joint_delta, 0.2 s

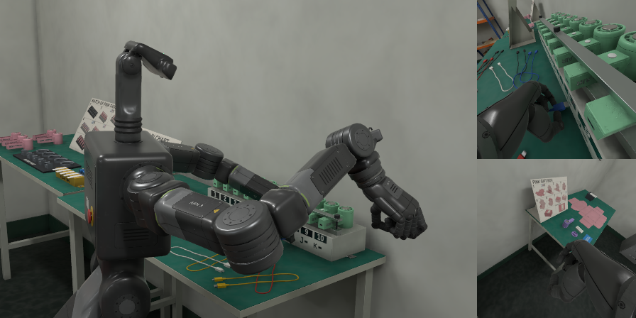R joints 106 77 -80 105 -109 91 -99, 471 -433 323, 15 26 -96, 65 -76 -10, 14, tips 17 27 106, 17 67 108, 6 44 75, -10 40 66, -22 39 60. L joints 76 30 -98 76 -132 101 -10, 559 296 21, 39 15 -91, 35 -94 0, 3, tips 18 -36 106, 18 -63 108, 6 -45 65, -10 -43 58, -21 -41 53. Torso joints 299. Base. Camera -223 -1428 776, 32 91 -25, 94 -33 1

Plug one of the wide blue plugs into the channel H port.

R500500500500500500500500t500499501i500501500m500499500r500501500l500500500 L501497498493498499497497t500498499i500503499m500500500r500500500l500500500 B500500500
